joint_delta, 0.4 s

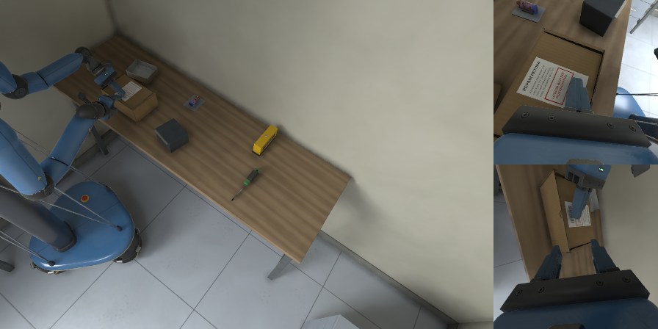R joints -34 -12 111 6 -46 98, 450 52 179, 62 50 -60, 62 16 77, 56. L joints 14 6 84 45 -82 97, 524 165 109, 29 -65 -70, -91 -41 0, 0. Torso joints 801. Base. Camera 217 -969 1251, 40 33 -86, 75 -65 10

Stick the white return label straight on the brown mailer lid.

R500501500499499501500 L559514573502396521540 B500500500
